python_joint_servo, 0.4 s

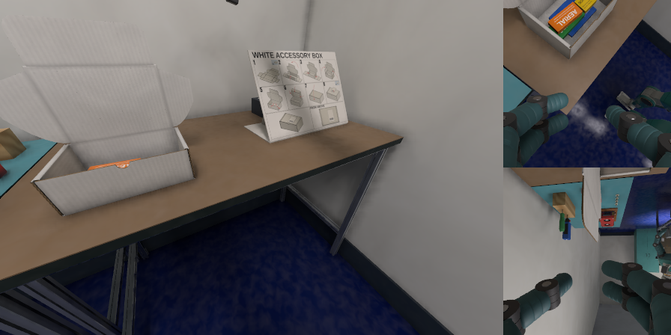R joints 103 51 -84 41 -11 69 7, 670 -109 1177, 17 92 -35, -99 16 -7, 28, tips 0 -23 145, 12 22 147, -12 22 146. L joints 52 81 -19 113 -74 85 -98, 430 266 1049, 15 -42 -89, -81 -57 14, 36, tips 0 27 146, 12 -26 146, -12 -26 146. Torso joints 470. Base. Head -28 33. Camera 186 -42 1041, 74 -39 -54, -47 -88 0
right.servo_j([1.803, 0.882, -1.473, 0.722, -0.184, 1.212, 0.123])
right.gripper.move(0.028)
right.move_thumb(0.000, -0.023, 0.145)
right.move_index(0.012, 0.022, 0.147)
right.move_middle(-0.012, 0.022, 0.146)
left.servo_j([0.908, 1.416, -0.332, 1.967, -1.285, 1.488, -1.718])
left.gripper.move(0.036)
left.move_thumb(0.000, 0.027, 0.146)
left.move_index(0.012, -0.026, 0.146)
left.move_middle(-0.012, -0.026, 0.146)
torso.move(0.470)
base.move(0.000, 0.000, 0.000)
head.move(-0.489, 0.576)

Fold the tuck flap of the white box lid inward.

right.servo_j([1.825, 1.029, -1.228, 0.966, -0.412, 1.125, 0.256])
left.servo_j([0.879, 1.490, -0.166, 2.046, -1.251, 1.476, -1.689])
left.gripper.move(0.037)
torso.move(0.430)
head.move(-0.488, 0.577)
